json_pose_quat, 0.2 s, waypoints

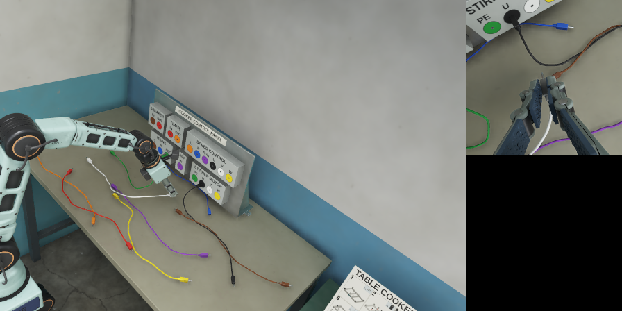R 598 -82 114, 49 -12 -86, -24 -97 0, 10. Base. Camera -176 -845 1072, 68 47 -57, 66 -72 20
{"arm": {"position": [0.598, -0.082, 0.114], "rotation": [0.033, 0.958, -0.118, 0.259], "gripper": 0.010}, "base": [0.000, 0.000, 0.000]}

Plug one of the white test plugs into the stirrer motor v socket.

{"arm": {"position": [0.613, -0.100, 0.113], "rotation": [0.017, 0.952, -0.050, 0.303], "gripper": 0.000}}
